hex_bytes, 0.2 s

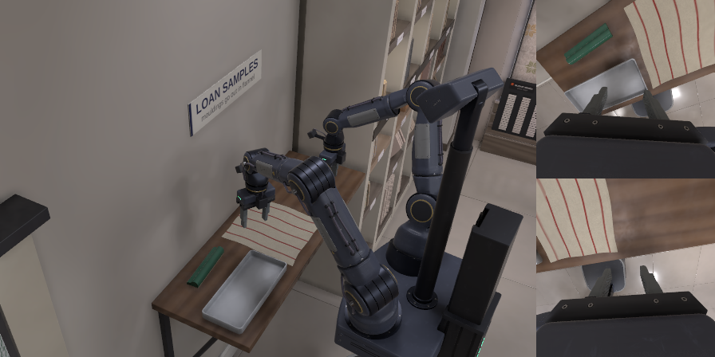R 239 1189 1614, 0 100 -1, 54 0 84, 51. L -22 1168 1354, -4 100 -1, 85 4 52, 65. Base. Camera 1373, 1 60 80, 100 -2 0

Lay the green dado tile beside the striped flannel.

7FF8118D88008017DBBA98746AF8B483A83FAA06A0800800800
